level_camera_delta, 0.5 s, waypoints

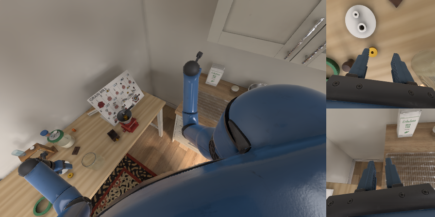R 192 479 629, 27 64 72, 94 0 -35, 23. L -623 800 101, -5 100 8, 89 0 46, 49. Base. Camera 893, -1 82 58, 100 1 0

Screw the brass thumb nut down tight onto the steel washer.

R500500500 L492539473491492495500 B500500500
